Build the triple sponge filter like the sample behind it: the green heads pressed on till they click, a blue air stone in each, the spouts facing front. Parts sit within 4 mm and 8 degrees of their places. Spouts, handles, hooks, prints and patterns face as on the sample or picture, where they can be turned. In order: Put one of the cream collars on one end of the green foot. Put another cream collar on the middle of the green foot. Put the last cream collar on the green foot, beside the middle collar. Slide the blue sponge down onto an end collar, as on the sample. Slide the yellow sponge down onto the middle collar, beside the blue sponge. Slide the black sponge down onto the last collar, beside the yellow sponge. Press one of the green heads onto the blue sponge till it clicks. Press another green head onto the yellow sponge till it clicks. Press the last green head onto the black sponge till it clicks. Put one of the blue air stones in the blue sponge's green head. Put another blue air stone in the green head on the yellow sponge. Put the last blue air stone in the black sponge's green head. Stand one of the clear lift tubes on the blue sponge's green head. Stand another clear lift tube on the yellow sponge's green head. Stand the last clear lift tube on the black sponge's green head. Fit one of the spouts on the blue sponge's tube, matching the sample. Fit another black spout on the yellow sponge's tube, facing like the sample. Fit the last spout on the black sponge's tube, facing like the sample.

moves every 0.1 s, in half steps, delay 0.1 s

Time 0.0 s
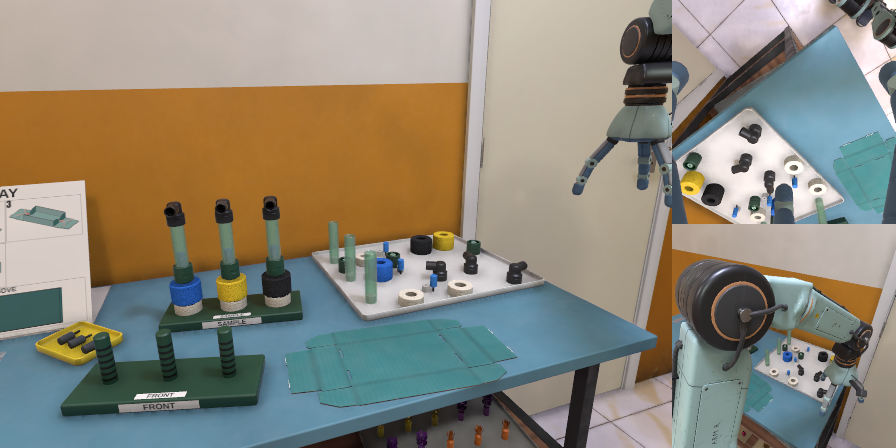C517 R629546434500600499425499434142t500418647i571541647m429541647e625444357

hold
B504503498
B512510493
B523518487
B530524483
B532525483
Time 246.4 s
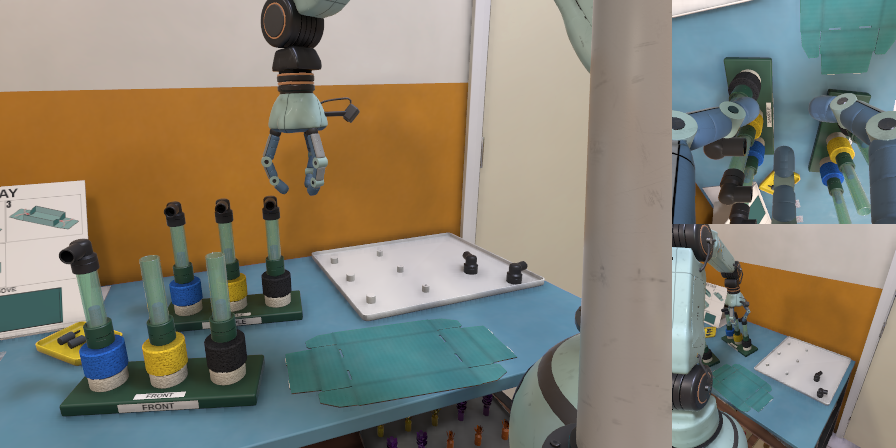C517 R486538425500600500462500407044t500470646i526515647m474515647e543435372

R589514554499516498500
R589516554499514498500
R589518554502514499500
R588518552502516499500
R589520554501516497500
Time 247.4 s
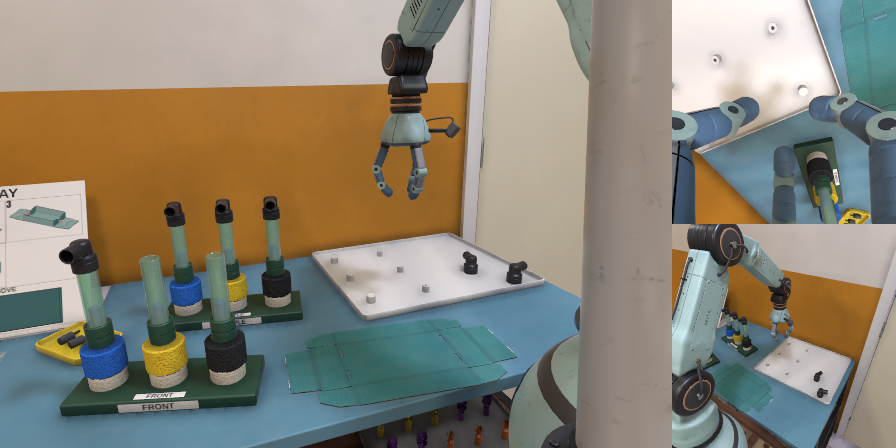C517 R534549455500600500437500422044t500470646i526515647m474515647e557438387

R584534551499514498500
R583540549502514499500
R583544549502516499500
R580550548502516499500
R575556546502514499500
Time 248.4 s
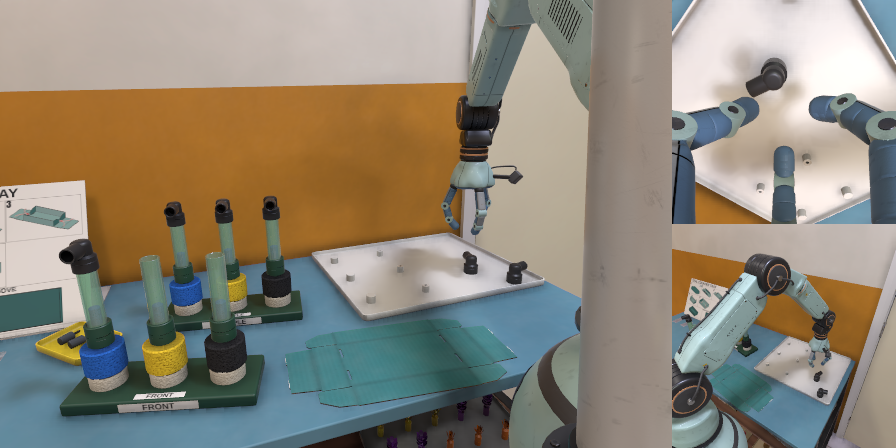C517 R572579479500600498418499442044t500470646i526515647m474515647e571461414

R505538502502504499500
R499520498
hold
hold
hold
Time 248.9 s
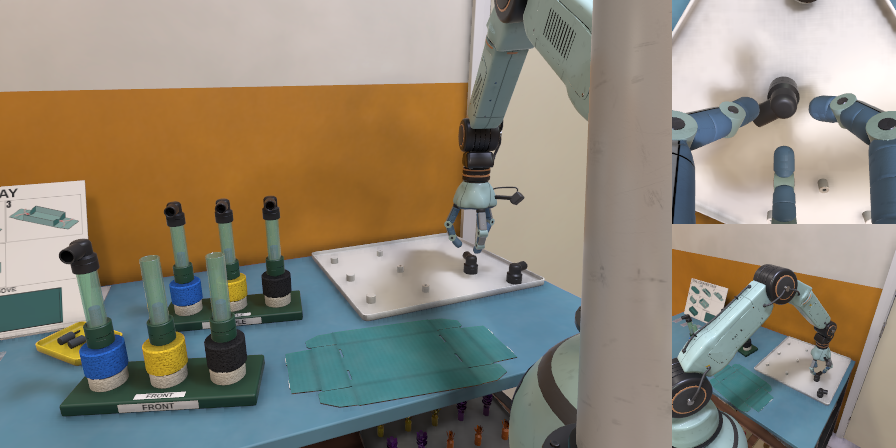C517 R574586480500600499417500445044t500470646i526515647m474515647e572464416

R502514499
R502532499
R500548500
R498556501
R500548500
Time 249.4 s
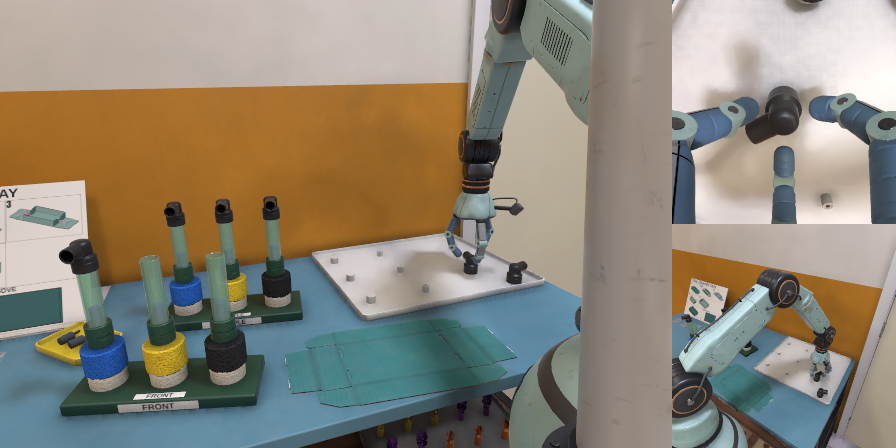C517 R574596480500600499417500445044t500470646i526515647m474515647e572470420

R500534500
R500516500
R500506500
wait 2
Rt500504500i496498500m504497500
hold
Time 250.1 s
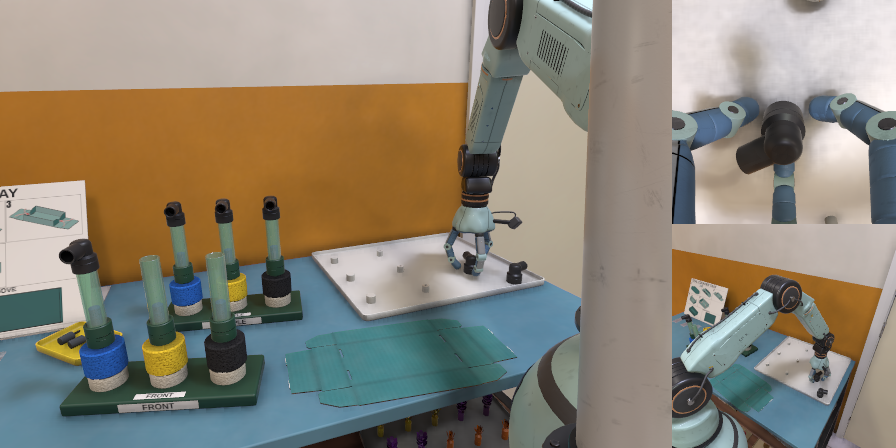C517 R574600480500600499417500445044t500470646i526515647m474515647e572473422

Rt500504500i496498500m504497500
Rt500504500i496498500m505498500
Rt500504500i496498500m505498500
Rt500504500i496498500m505498500
Rt500499500i496498500m500499500
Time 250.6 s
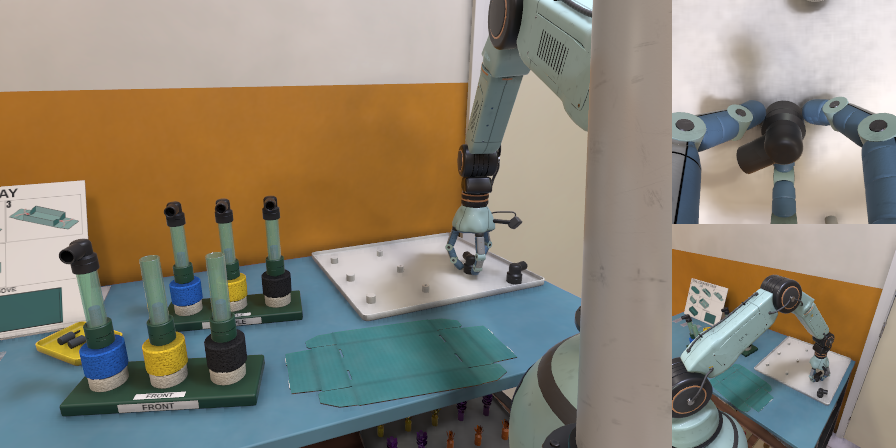C517 R574600480500600499417500445031t500477646i521512647m480512647e572473422

Rt500504498i494497497m506496497
Rt500509496i488494494m512493494
Rt500514495i484491492m518491491
Rt500513495m517491492
Rm516491492
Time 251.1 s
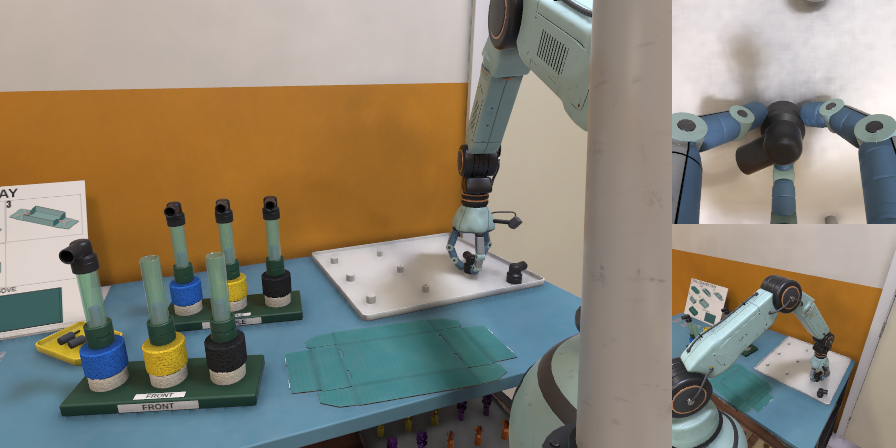C517 R574600480500600499417500445027t500478646i519511646m482511646e572473422

Ri485491492
hold
hold
R500486500500502500500
R500470500500504500500
R497450497500514500500
